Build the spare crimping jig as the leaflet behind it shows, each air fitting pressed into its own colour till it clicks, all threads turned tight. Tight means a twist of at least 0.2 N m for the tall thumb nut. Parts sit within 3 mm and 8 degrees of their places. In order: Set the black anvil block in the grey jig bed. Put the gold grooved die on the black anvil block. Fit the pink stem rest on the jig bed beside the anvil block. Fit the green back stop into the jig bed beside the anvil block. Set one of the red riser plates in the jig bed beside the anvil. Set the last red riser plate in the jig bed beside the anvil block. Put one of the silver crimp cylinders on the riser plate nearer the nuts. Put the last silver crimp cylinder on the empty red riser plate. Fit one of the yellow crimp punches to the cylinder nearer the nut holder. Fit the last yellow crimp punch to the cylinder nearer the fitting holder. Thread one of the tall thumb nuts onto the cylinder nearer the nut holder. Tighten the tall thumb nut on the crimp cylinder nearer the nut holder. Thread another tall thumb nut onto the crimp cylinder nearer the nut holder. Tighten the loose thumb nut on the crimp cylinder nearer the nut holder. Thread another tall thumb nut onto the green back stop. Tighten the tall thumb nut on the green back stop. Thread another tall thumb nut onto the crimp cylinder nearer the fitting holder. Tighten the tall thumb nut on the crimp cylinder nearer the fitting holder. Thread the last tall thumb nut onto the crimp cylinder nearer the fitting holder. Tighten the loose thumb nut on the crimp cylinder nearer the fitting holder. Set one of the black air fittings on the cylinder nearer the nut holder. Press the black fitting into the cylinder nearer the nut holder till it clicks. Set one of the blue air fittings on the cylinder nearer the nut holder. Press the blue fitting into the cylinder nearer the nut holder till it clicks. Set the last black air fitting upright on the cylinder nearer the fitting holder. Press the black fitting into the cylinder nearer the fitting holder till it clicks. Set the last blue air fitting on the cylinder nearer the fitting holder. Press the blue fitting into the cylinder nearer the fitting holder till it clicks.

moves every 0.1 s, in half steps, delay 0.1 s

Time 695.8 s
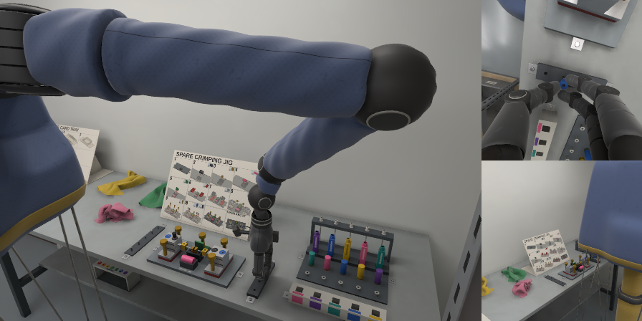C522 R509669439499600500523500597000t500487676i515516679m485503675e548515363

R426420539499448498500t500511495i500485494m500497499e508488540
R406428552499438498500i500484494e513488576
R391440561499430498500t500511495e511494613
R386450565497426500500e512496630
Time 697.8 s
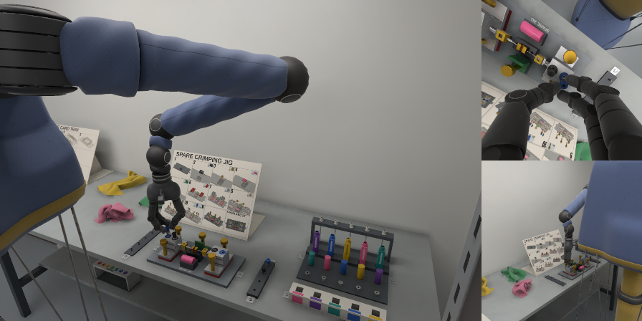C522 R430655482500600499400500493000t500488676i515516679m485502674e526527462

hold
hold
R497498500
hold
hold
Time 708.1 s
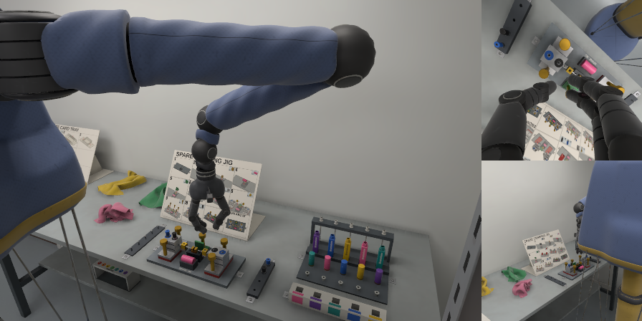C522 R472645467499600500401499484019t500479677i515520678m485519678e548509415

R615520452499492498500e511500360
R619522454499494498500e506500367
R609532459500494497500e500504392
R602544459500494497500e498508408
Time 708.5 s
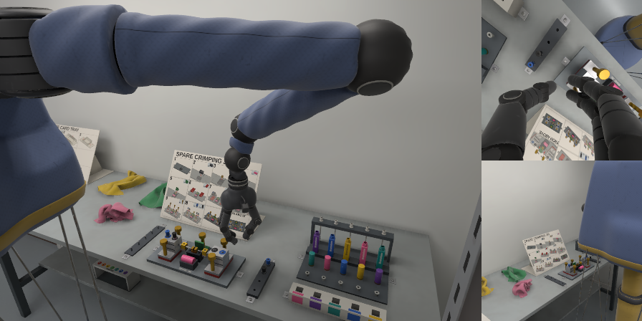C522 R496650458499600499402499479019t500479677i515520678m485519678e551508386

R578554467502494499500e492524438
R551558478502496499500e495530461
R527554489e495530491
R510542497500498497500
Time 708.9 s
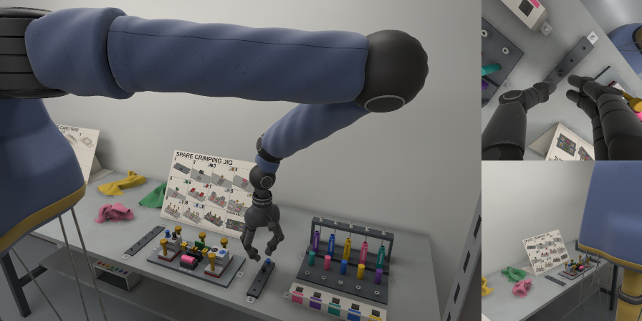C522 R512662452499600500403499475019t500479677i515520678m485519678e550512373

R499526498
hold
hold
hold
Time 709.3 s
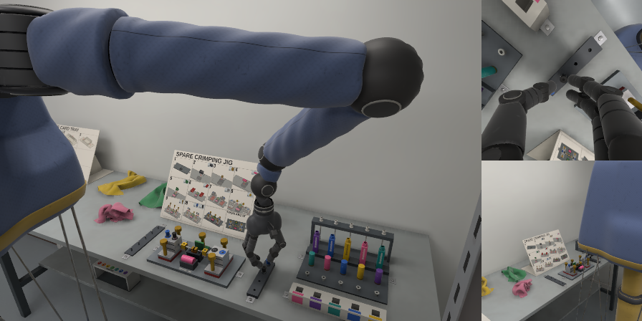C522 R512667451500600500403500474019t500479677i515520678m485519678e550514375

hold
hold
hold
R498512501
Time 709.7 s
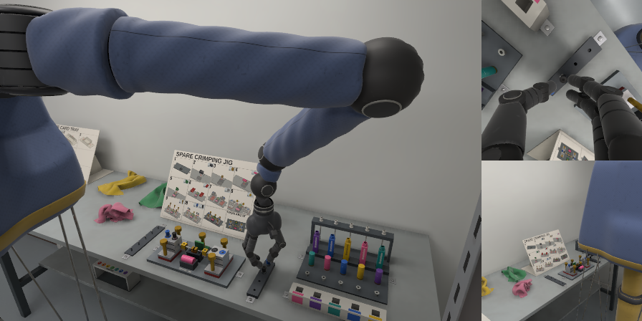C522 R512667451500600500403500474019t500479677i515520678m485519678e550514374

R498524501
R497528500
R496520501500500500500
R496510498
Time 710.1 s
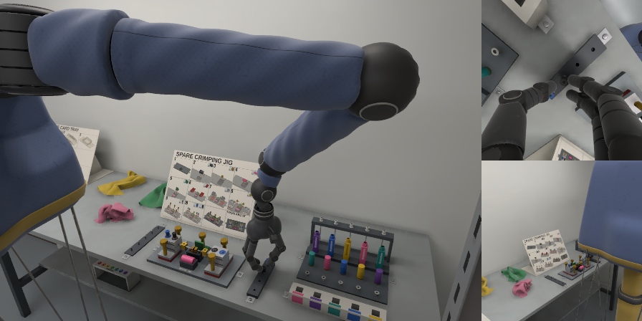C522 R512672452500600500403500474019t500479677i515520678m485519678e550516377

hold
hold
hold
Rt500505500i500494500m500495500
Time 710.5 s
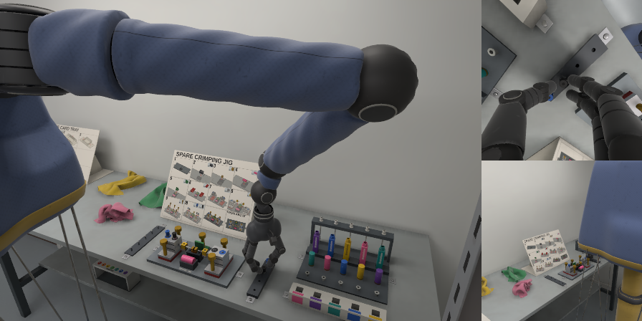C522 R512673452500600500403500474019t500479677i515520678m485519678e550517378

hold
Rt500505500i500494500m500495500
Rt500505500i500494500m500495500
Rt500500499i500499499m500495500
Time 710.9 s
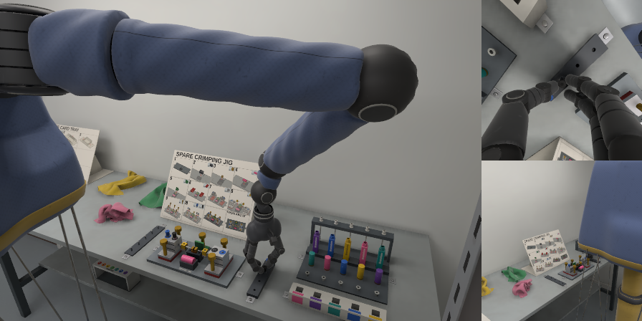C522 R512673452500600500403500474010t500483677i515516679m485515678e550517378

Rm500495500
Rt500499500m500495500
Rt500503499i500497499m500499499
Rt500508498i500493498m500496498
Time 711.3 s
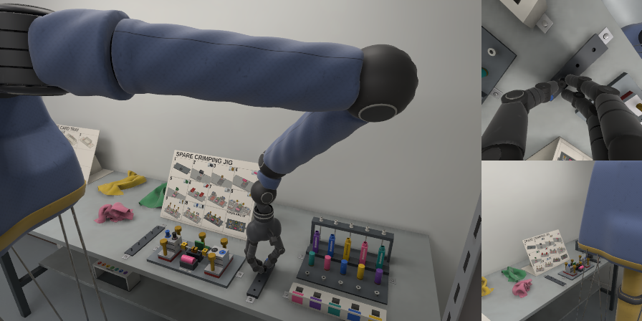C522 R512673452500600500403500474008t500482677i515515678m485509678e550517378

Rt500514495i500489496m500493496
Rt500514494i500487495m500492496
Ri500486495m500493497
Ri500484494
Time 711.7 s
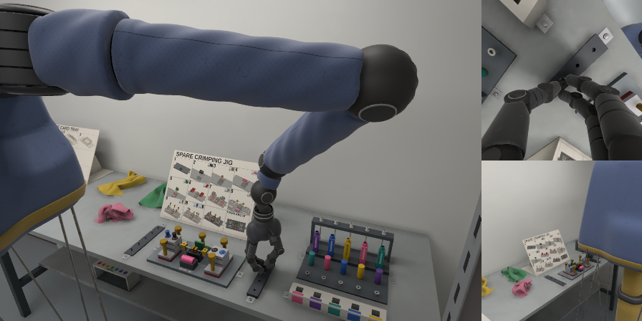C522 R512673452500600500403500474000t500487675i515516679m485503674e550517378

Rt500510496
hold
R497484500
R497462500500502500500
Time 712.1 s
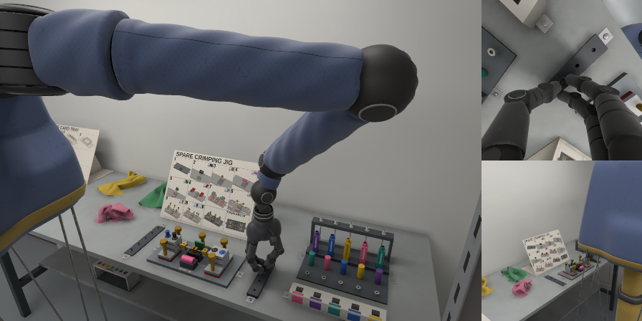C522 R512673452500600500403500474000t500487675i515516679m485502674e550517378

R487434503500506500500
R469412506500514500500
R441404515500520500500e503472498
R409414522500524500500e504480532
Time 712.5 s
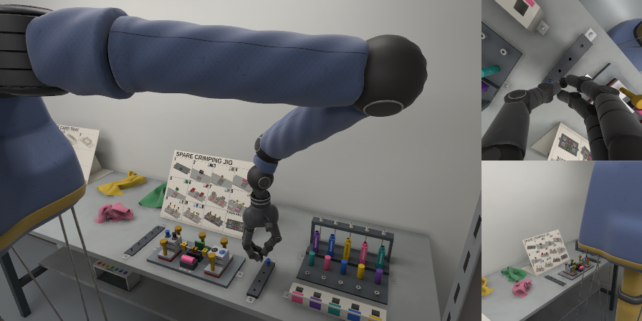C522 R508659452500600500402500481000t500487675i515516679m485501674e550513373

R382434533500526500500e505490575
R370460534498528501500e502502604
R377484534498526501500
R400510527498520501500
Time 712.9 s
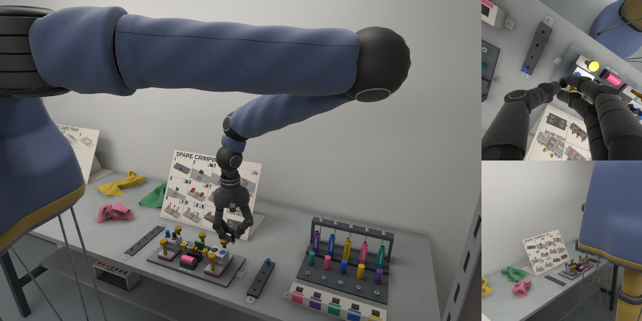C522 R485647459500600500400500500000t500487675i515516679m485501674e551511387

R428528515500514500500
R462536506
R486530498501504502500
R496514498
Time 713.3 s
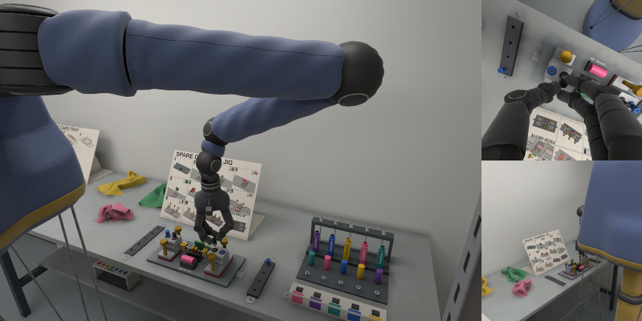C522 R473654462501600500400501509000t500487675i515516679m485501674e549517404

hold
hold
hold
hold
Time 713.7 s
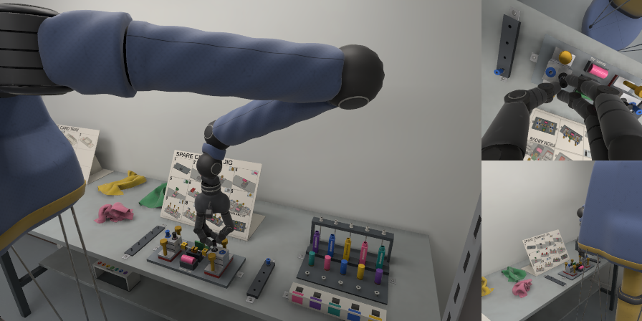C522 R473655462500600500400500509000t500487675i515516679m485501674e549518404

hold
Ri500483493
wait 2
R496500498498500501500
R496502498
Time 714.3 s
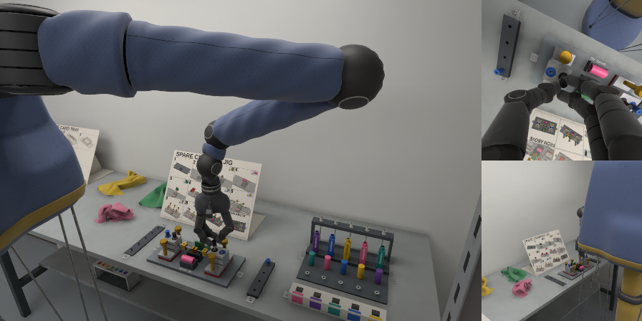C522 R473655462500600500400500509000t500487675i515516679m485501674e549518404

R497502500
R497502500e500496500
R497504500
R497508500
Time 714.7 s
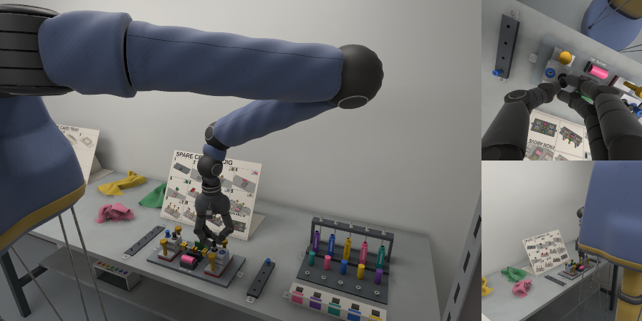C522 R473656462499600500400499509000t500487675i515516679m485501674e549518405

R496508498
R496508498
R497508500
hold
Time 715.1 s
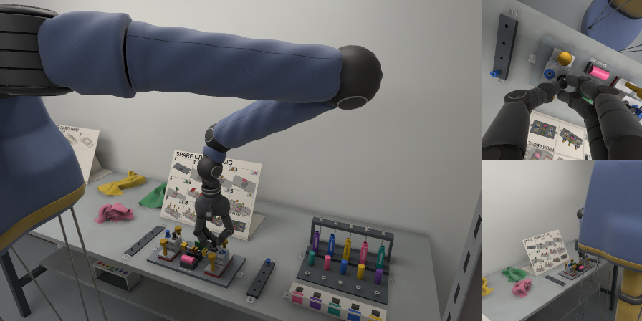C522 R472658462499600500400499509000t500488675i515514678m485501674e549518406

R499500498
hold
hold
R497500500
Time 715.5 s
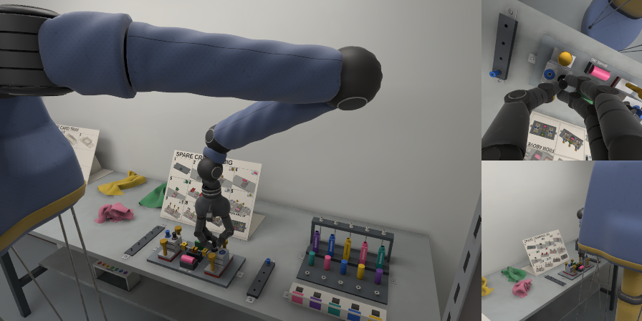C522 R473658462499600500400499509000t500488675i515514678m485501674e549519405

hold
R497502500
R497504500
R497504500
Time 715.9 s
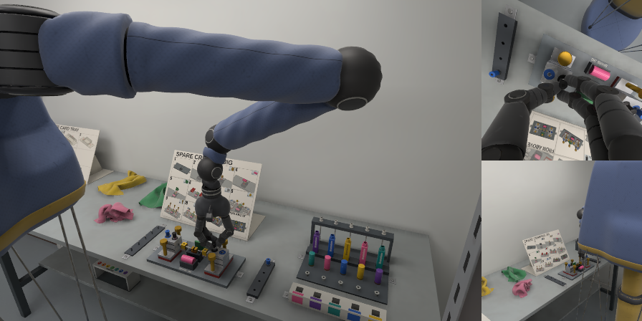C522 R473658462499600500400499509000t500488675i515514678m485501674e549519406

R499504498
hold
hold
R497504500
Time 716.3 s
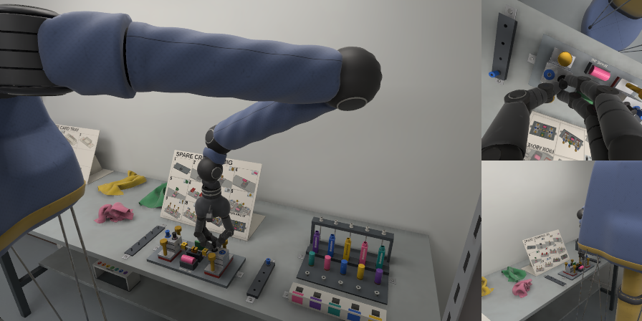C522 R473658462499600500400499509000t500488675i515514677m485501674e549519405

hold
hold
hold
R499498498
R499492498
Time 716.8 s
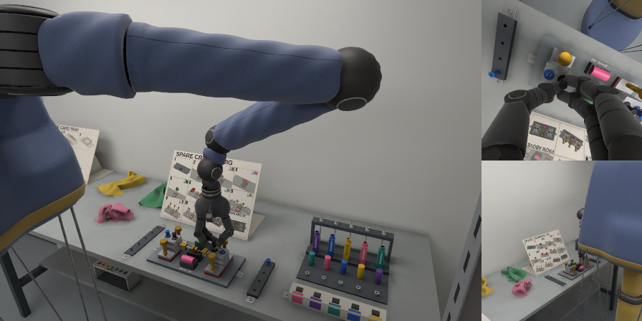C522 R472658462499600499400499509000t500488675i515514677m485501674e549519406

R497488500
R494484499
hold
hold
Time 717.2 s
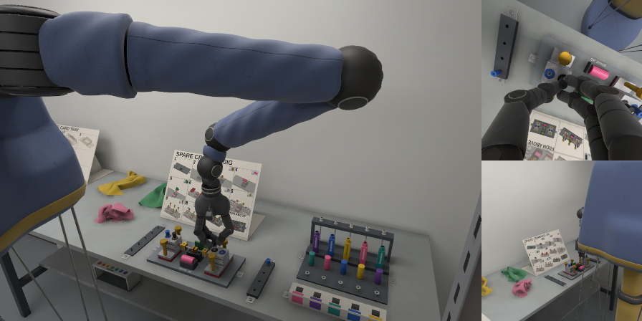C522 R472656462499600500400499509000t500487675i515514678m485501674e549518405

hold
hold
hold
R499496498
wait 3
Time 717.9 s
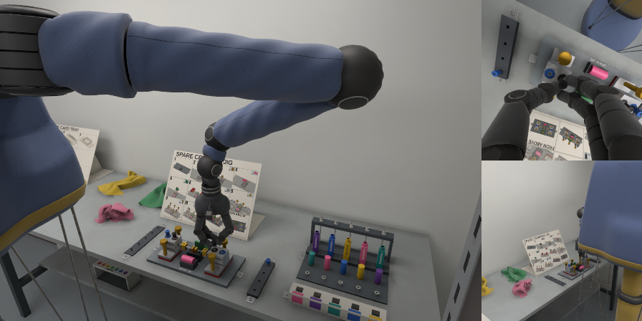C522 R473656461499600500400499509000t500487675i515514678m485501674e549518405

hold
R496498498499500498500
R496500498
R497502500
R497504500
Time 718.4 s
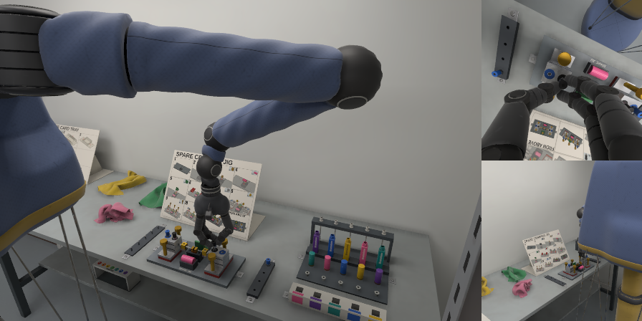C522 R472656461500600499400500509000t500487675i515514678m485501674e549518406

R496506498
R496508498
R497506500
R497504500
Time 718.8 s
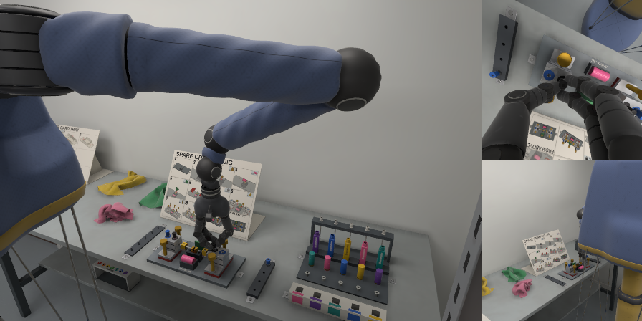C522 R472658461500600499400500509000t500487675i515514678m485501674e548519406

hold
hold
hold
Rt500505498i500492498m500499500
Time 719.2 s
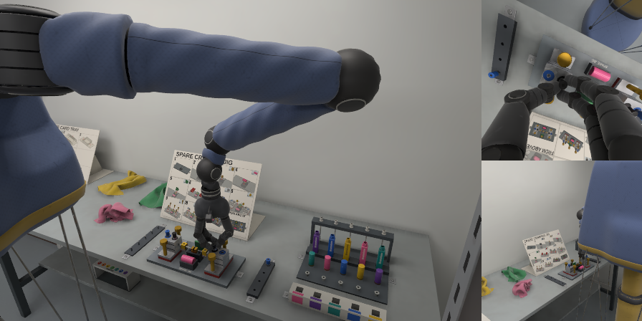C522 R472659461500600499400500509000t500487675i515514678m485501674e548520406

Rt500499500i500499500m500499500
Rt500498500i500501500m500502500
Rt500497500i500502500m500503500
Rt500497499i500504499m500505500
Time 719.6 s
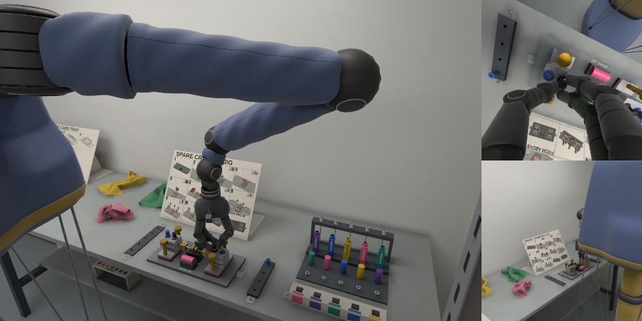C522 R472659461500600499400500509001t500485676i515515678m485501674e548520406

Rm500505500
Rt500498500
Ri500501500m500509502
Rt500498501i500500501m500510503
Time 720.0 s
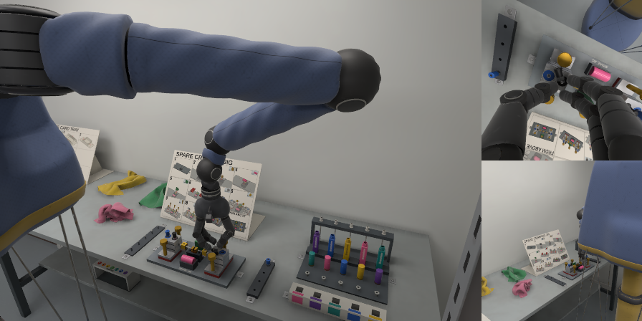C522 R472659461500600499400500509008t500482675i515519677m485507674e548520406

Rt500498501m500510503
R497496500
hold
R497490500m500502501
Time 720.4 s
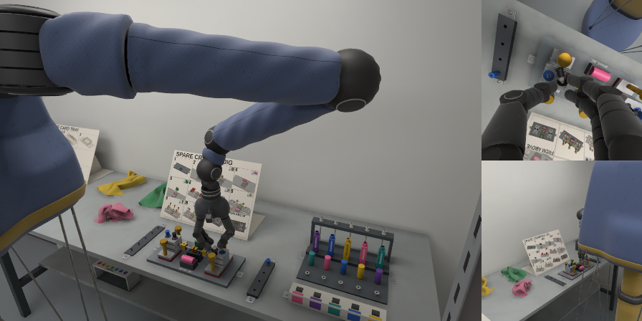C522 R472659461500600499400500509014t500481676i515519678m485517677e548520406

R499478498
R496470498
R490470497499500496500
R480480497497500487500
